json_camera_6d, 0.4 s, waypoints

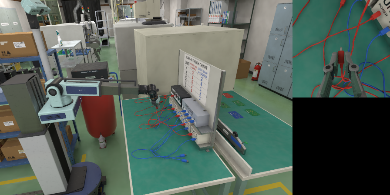R 97 80 1499, 24 61 75, 93 7 -35, 12. Base. Camera 861, -4 -90 -44
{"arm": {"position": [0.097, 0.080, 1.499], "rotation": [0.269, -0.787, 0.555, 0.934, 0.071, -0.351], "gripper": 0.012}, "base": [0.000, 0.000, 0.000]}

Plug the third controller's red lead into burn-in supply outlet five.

{"arm": {"position": [0.137, 0.042, 1.458], "rotation": [0.608, -0.743, 0.281, 0.647, 0.258, -0.717], "gripper": 0.000}, "base": [0.000, 0.000, 0.000]}
